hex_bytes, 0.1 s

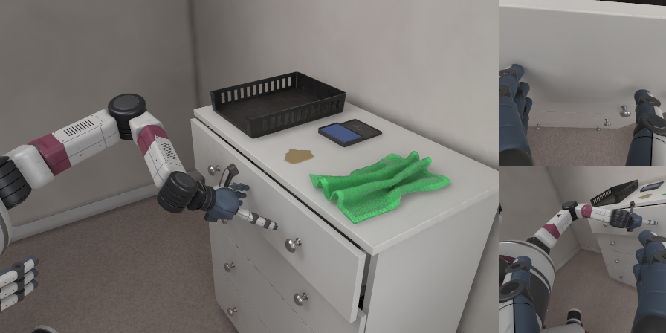R -395 417 459, 23 7 97, 93 27 -24, 126, tips 0 -75 145, 23 74 147, 0 74 147, -23 74 147. L -1 650 882, 74 53 42, 50 0 -87, 126, tips 0 76 145, 23 -76 146, 0 -74 147, -23 -74 147. Camera 726, -1 51 86, 100 2 0

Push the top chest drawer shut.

8008008008008008000008008008008008008008008008008008008008227F4836800800800000800800800800800800800800800800800800
